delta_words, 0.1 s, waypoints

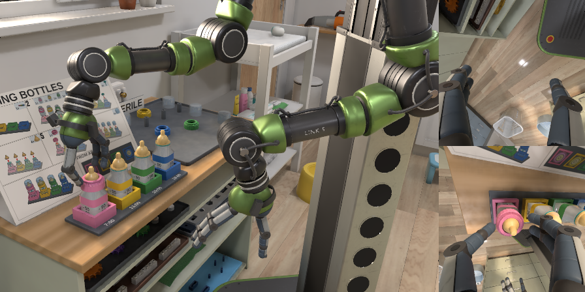R -272 457 847, 7 98 17, 38 -19 91, 55, tips 0 -37 145, 12 35 146, -12 37 146. L 50 545 711, -30 95 -5, 94 30 16, 126, tips 0 75 145, 12 -74 147, -12 -74 147. Base. Camera 592, 2 41 91, 100 -5 0

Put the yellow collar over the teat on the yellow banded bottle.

R right 9 up 53 away 24 tipaway 0 open 10t500495500i500506500m500504500 L right 0 tipaway 0 B500500500
